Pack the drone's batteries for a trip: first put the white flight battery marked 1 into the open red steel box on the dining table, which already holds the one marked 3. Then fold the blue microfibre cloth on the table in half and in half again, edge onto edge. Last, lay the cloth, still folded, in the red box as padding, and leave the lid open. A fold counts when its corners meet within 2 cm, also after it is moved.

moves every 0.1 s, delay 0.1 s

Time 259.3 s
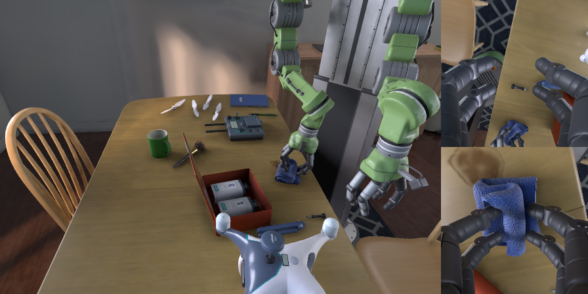C533 R568660458486599505593515467031t519476646i518523647m482523646r482477646e564590530 L591625376500600500405500470045t518531646i518469647m482469647r482531646e623576446

R503501500499500498500t500497500i500504500m500503500r500497500
R503501500499500498500t500494500i500507500m500507500r500493500
R503501500t500497500i500503500m500503500r500497500
R503501500500500498500t500494500i500506500m500507500r500493500
R503501500t500497500i500503500m500503500r500497500
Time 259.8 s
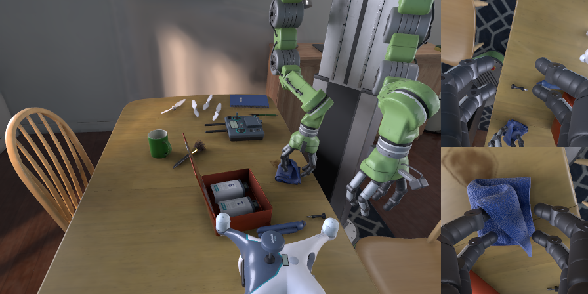C533 R569660457489599503594512467044t519470646i518530647m482530647r482470647e564590531 L591625376500600500405500470045t518531646i518469647m482469647r482531646e623576446

R503501500499500499500t500494500i500506500m500506500r500493500
R504501500499500499500t500497500i500503500m500503500r500497500
R503502500t500494500i500506500m500506500r500494500
R503501500
R502501500i500504500
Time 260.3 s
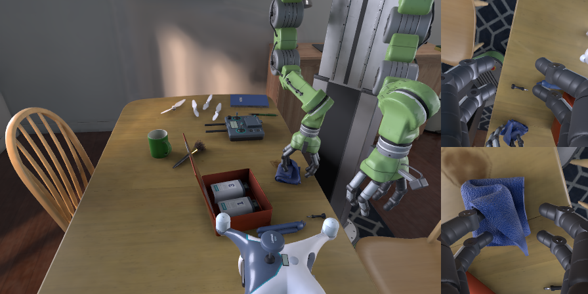C533 R571660457491600503594510467058t519463646i518537647m482537647r482463647e564590531 L591625376500600500405500470045t518531646i518469647m482469647r482531646e623576446

Rr500498500
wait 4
R500501502
hold
hold
hold
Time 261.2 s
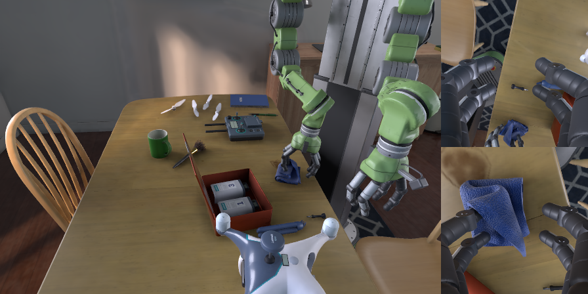C533 R571660457491600503594510467062t519461646i518539647m482539646r482461646e564590531 L591625376500600500405500470045t518531646i518469647m482469647r482531646e623576446

R498499501499499496500t500496500i500504500m500504500r500496500
R496497501498499493500
R493495502496500490500
R491495503496500489500
R489496504496500488500
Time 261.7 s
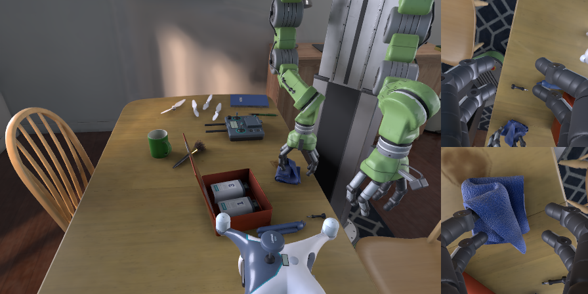C533 R569659457501600499594498467069t519457646i518543647m482542646r482457646e564590533 L591625376500600500405500470045t518531646i518469647m482469647r482531646e623576446

R489496504496500489500
R489498504496500491500
R491501504497500493500
R494503503498500495500
R497503501499500497500
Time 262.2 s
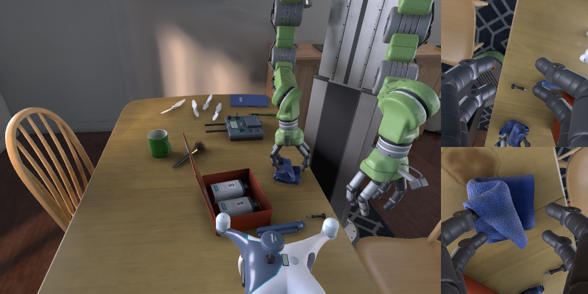C533 R565657458518598493593481468070t519457646i518543647m482542646r482457646e564590538 L591625376500600500405500470045t518531646i518469647m482469647r482531646e623576446

R499502501
hold
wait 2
R503502500
R506502500
R510501499501501501500
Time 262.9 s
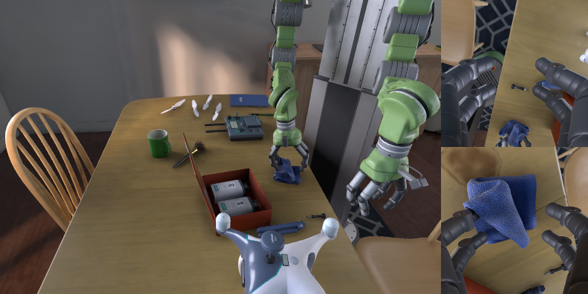C533 R564657458520598493592479468070t519457646i518543647m482542646r482457646e564590539 L591625376500600500405500470045t518531646i518469647m482469647r482531646e623576446

R513501497501501502500
R515501496501500502500
R517501496501500502500
R517502496500500502500
R516503497500500502500
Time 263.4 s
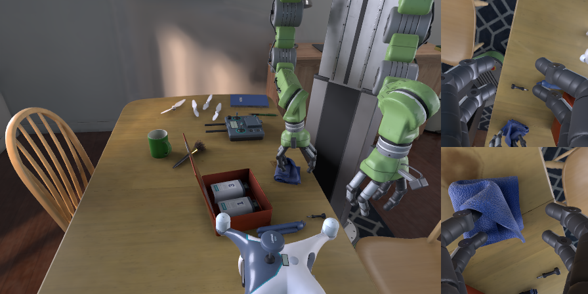C533 R571658457517598495593482467070t519457646i518543647m482542646r482457646e564590537 L591625376500600500405500470045t518531646i518469647m482469647r482531646e623576446

R513503498501500502500
R511502498501500502500
R508502498
R505502499
hold
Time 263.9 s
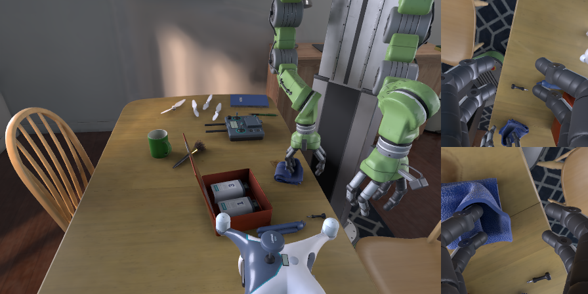C533 R577658455513599496593486467070t519457646i518543647m482542646r482457646e564590534 L591625376500600500405500470045t518531646i518469647m482469647r482531646e623576446

hold
hold
R504498500500500501500t500501500i500499500m500499500r500501500
R508495499500500503500t500511499i500484498m500484498r500516498
R511491498501499505500t500522497i500469494m500469494r500531494
R510489498501499505500t500528494i500462489m500462489r500538489
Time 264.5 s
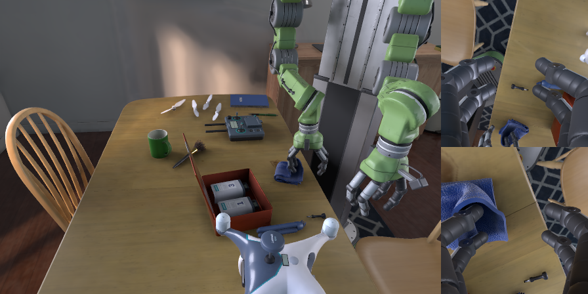C533 R579657454512599496593488467064t519460646i518540646m482539646r482460646e564590533 L591625376500600500405500470045t518531646i518469647m482469647r482531646e623576446

R507487499501500505500t500495502i500508502m500509502r500492502
R504489500502501505500t500483503i500523505m500523505r500477505
R502494501
hold
hold
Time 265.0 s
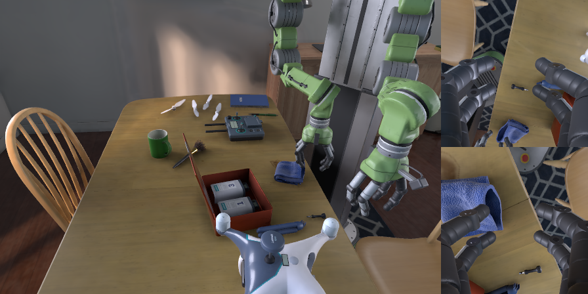C533 R582652454503600498594496466056t519463646i518535647m482535646r482465646e564589530 L591625376500600500405500470045t518531646i518469647m482469647r482531646e623576446

hold
R492501504t500503500i500497500m500497500r500503500
R483501508500499501500i500495500m500495500r500505500
R474502512500498502500t500513498i500481497m500481497r500519497
R469502513501498502500t500501500i500498500m500498500r500502500
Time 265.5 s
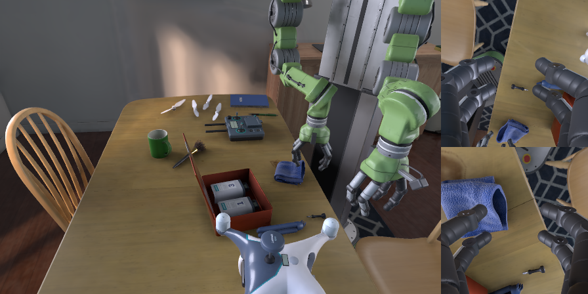C533 R579652455503600499594497467058t519463646i518537647m482536647r482463647e564589532 L592625376500600500405500470045t518531646i518469647m482469647r482531646e623576446

R468504514501498502500t500500501
R472506512t500496501
R482512508500499502500
R492518504
R498520502m500501500
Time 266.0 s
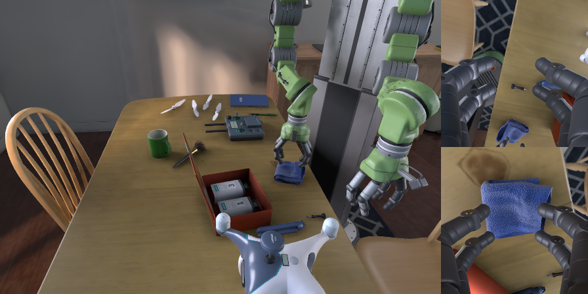C533 R565654460501600500595499470052t519465647i518534647m482534646r482466646e564589538 L591625376500600500405500470045t518531646i518469647m482469647r482531646e623576446

R499518501
R500515501500500500500
R500512500
R500511501
R501510501
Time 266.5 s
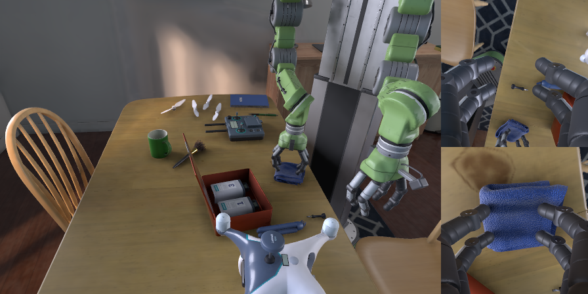C533 R564662461500600500595500470053t519465647i518534647m482534646r482466646e564590537 L591625376500600500405500470045t518531646i518469647m482469647r482531646e623576446

R501507501
hold
hold
R500502501t500503500i500497500m500498500r500503500
Rt500505500i500495500m500495500r500505500
hold
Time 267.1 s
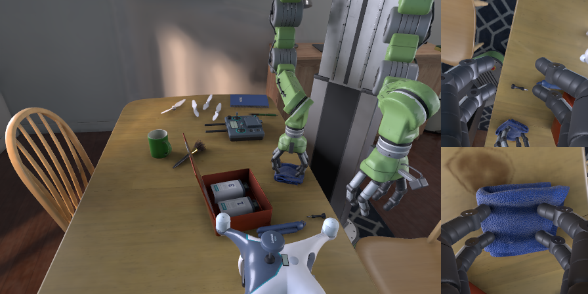C533 R564664461500600500595500470051t519466647i518533646m482534646r482467646e564590537 L591625376500600500405500470045t518531646i518469647m482469647r482531646e623576446

Rt500505500i500495500m500495500r500505500
Rt500505500i500495500m500495500r500505500
Rt500505500i500495500m500495500r500505500
Rt500505500i500495500m500495500r500505500
Rt500505500i500495500m500495500r500505500
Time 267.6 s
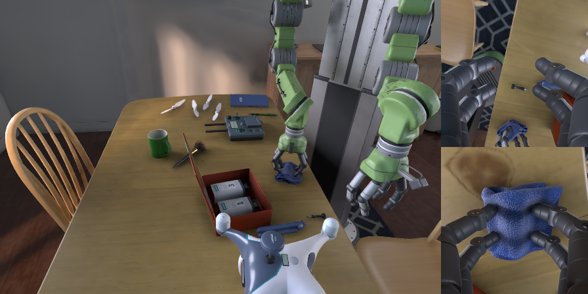C533 R564664461500600500595500470037t519474647i518527647m482527646r482473647e564590537 L591625376500600500405500470045t518531646i518469647m482469647r482531646e623576446

Rt500505500i500495500m500495500r500505500
Rt500505500i500495500m500495500r500505500
Rt500505500i500495500m500495500r500505500
Rt500505500i500495500m500495500r500505500
Rt500506500i500494500m500495500r500505500
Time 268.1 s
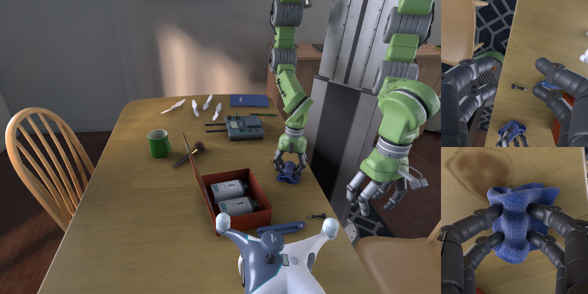C533 R564664461500600500595500470026t519480647i518522647m482522647r482480647e564590537 L591625376500600500405500470045t518531646i518469647m482469647r482531646e623576446

Rt500506500i500494500m500495500r500505500
Rt500506500i500493500m500494500r500506500
Rt500507499i500493499m500494499r500506499
Rt500507499i500492499m500493499r500507499
Rt500503499i500496498m500493499r500507499
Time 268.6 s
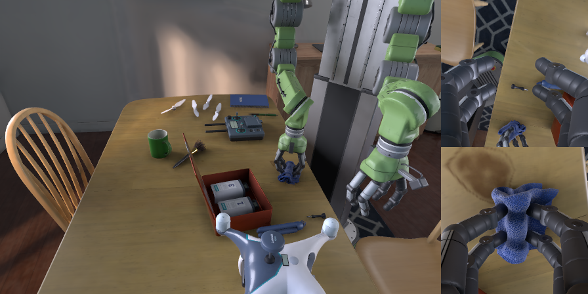C533 R564664461500600500595500470018t519486648i518520648m482519647r482483647e564590537 L591625376500600500405500470045t518531646i518469647m482469647r482531646e623576446

Rm500496499r500507499
Rm500498499r500505499
Rt500514494i500479492m500481492r500518492
Rt500525487i500464482m500466482r500533481
Rt500532481i500455473m500457473r500542471
Ri500458473
R500501501m500461475r500539473
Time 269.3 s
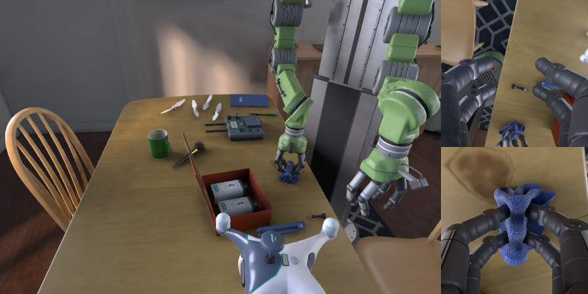C533 R564664461500600500595500470009t518490646i518516646m482514645r482488646e564590537 L591625376500600500405500470045t518531646i518469647m482469647r482531646e623576446

R500494501t500528483
R500485501
R500478501
R500475501
R500477500
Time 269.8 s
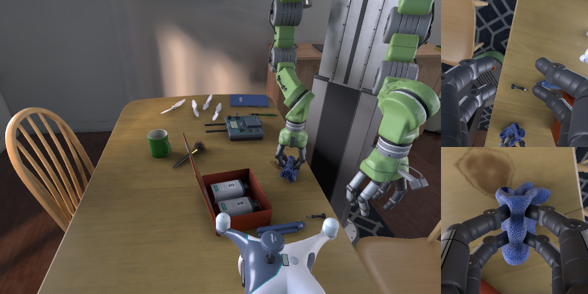C533 R564657461500600500595500470009t518490646i518516646m482514645r482489646e564590538 L591625376500600500405500470045t518531646i518469647m482469647r482531646e623576446

R500482501
R501490501
hold
hold
R500502501
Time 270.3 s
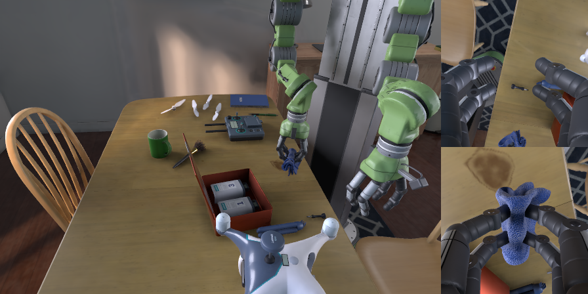C533 R564651461500600500595500470009t518490646i518516646m482514645r482489646e564589538 L591625376500600500405500470045t518531646i518469647m482469647r482531646e623576446

hold
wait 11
R494495496500498499500
R487489489500495498500
R477481480500492497500
R470476474500489496500
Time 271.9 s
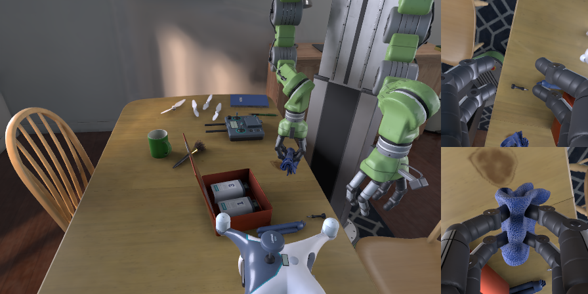C533 R562649459502600500596498473009t518490646i518516646m482514645r482489646e564589536 L591625376500600500405500470045t518531646i518469647m482469647r482531646e623576446

R466475469500487495500
R463478466500485495500
R462484464500484495500
R461490462499483495500r500538474
R461496461499482494500
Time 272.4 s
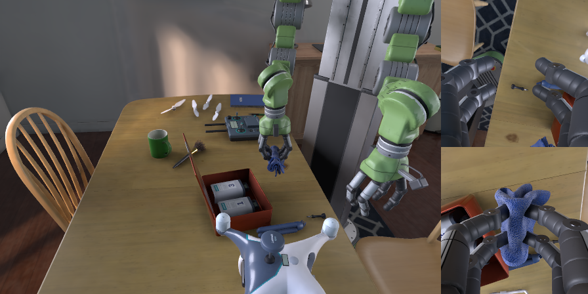C533 R544637443511599502599489495009t519491646i518516646m482514645r482489646e558585515 L591625376500600500405500470045t518531646i518469647m482469647r482531646e623576446

R461500462499482494500
R465502468499485495500
R470504475499488496500
R477506484
R482506492499497500500
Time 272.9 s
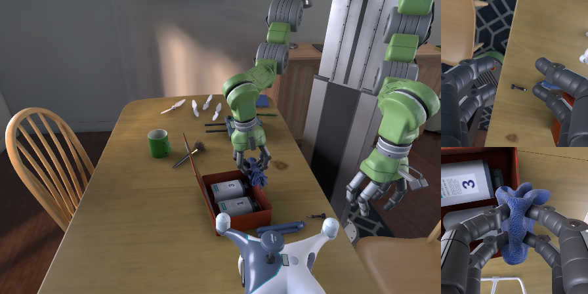C533 R526637425520598505595479522008t519491645i518516646m482514646r482489645e545574492 L591625376500600500405500470045t518531646i518469647m482469647r482531646e623576446

R490505498
hold
R500501501
hold
R500501500500498500500
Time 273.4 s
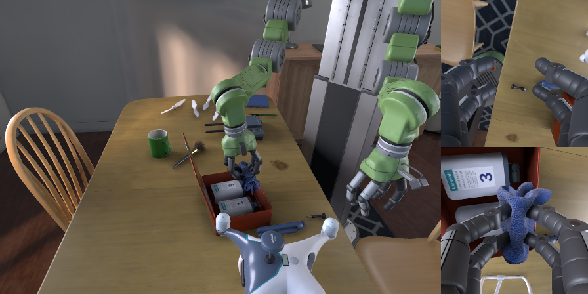C533 R521638422520598505595479524008t519491645i518516646m482514645r482489645e542572489 L592625376500600500405500470045t518531646i518469647m482469647r482531646e623576446

hold
hold
hold
R501508501499499500500
R501515501
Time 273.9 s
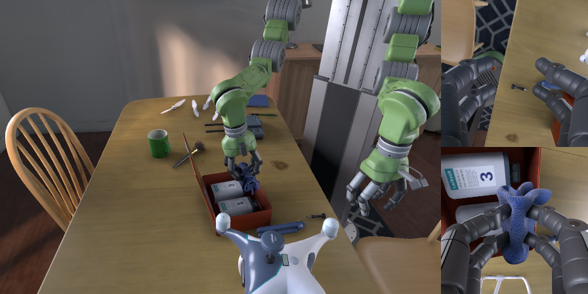C533 R521638422520598506595479524008t519491645i518516646m482514645r482489645e541572488 L591625376500600500405500470045t518531646i518469647m482469647r482531646e623576446

R501520501499498500500
R499520500
R495515499499499502500
R490509498499499504500
R487505497498499505500
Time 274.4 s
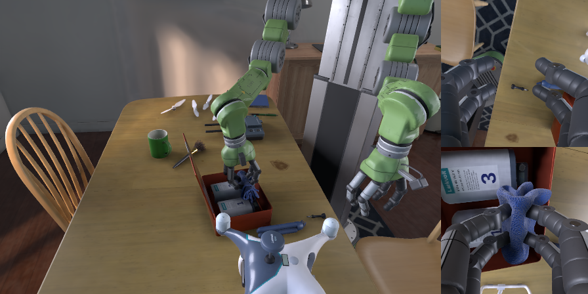C533 R520647422519598505595481526008t519491645i518516646m482514645r482489645e541572487 L591625376500600500405500470045t518531646i518469647m482469647r482531646e623576446

R485504497498499506500
R486505498497499508500
R487506497497499509500i500459474
R490507497497499509500
R492507498497499508500
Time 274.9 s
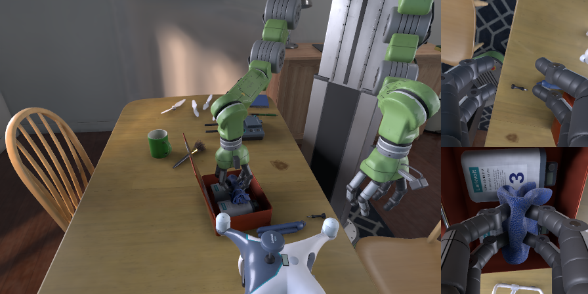C533 R512649420506600502596494526008t519491646i518515646m482514645r482489646e541572487 L591625376500600500405500470045t518531646i518469647m482469647r482531646e623576446

R497507500
R501506501499500503500
Rm500462476
hold
hold
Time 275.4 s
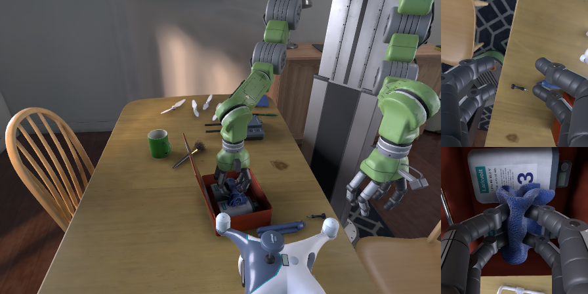C533 R511651419500600500597500526008t519491646i518515646m482513645r482489646e543573488 L591625376500600500405500470045t518531646i518469647m482469647r482531646e623576446

R502502503
R504503504500500501500
R507503504
R509502503
R509502503
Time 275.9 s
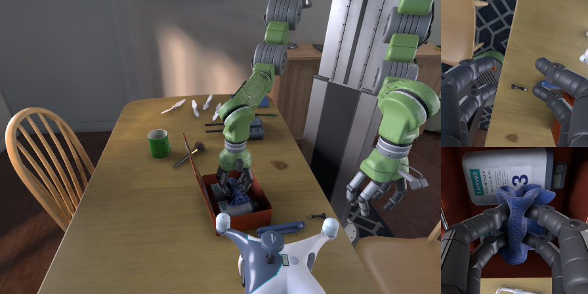C533 R513652420499600500597501526008t519491646i518515646m482513645r482489646e544575490 L591625376500600500405500470045t518531646i518469647m482469647r482531646e623576446

R508503504
hold
R501502501500500500500i500460475m500462477r500538475
Rt499521489i500468483m500470485r500530483
R499502500t499506497i500486495m500487496r500511495
